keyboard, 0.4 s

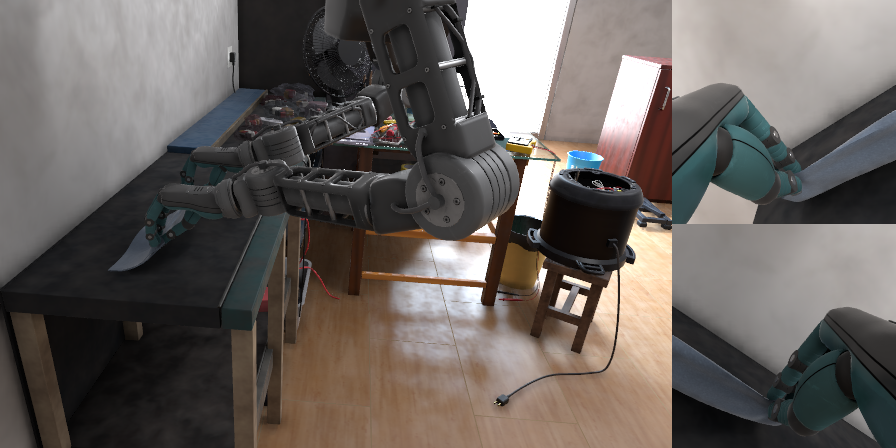R -282 406 994, -54 84 1, -84 -54 1, 0, tips 14 36 124, 21 48 125, 4 46 125, -13 47 122. L -280 406 794, -55 83 0, 83 55 -1, 0, tips 16 -38 125, 21 -50 126, 4 -46 125, -13 -47 122. Base. Camera 1097, 3 42 91, 100 -6 0

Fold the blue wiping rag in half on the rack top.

R> d54 f29 s1 j1 L> d54 f30 s1 j1
